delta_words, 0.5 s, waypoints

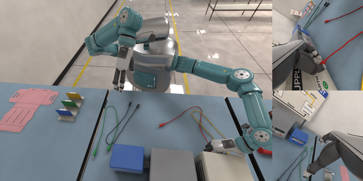R -54 367 370, 0 100 0, -41 0 -91, 96, tips 15 -12 123, 21 106 124, 4 106 125. L 351 670 150, -2 99 -14, 99 0 -12, 20, tips 19 -29 124, 21 -64 125, 4 -64 125. Base. Camera 1556, -3 77 64, 100 4 0

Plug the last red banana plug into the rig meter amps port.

R right 0 L left 43 up 60 away 79 cw 14 open 8t497504500i500495501m500496500 B500500500
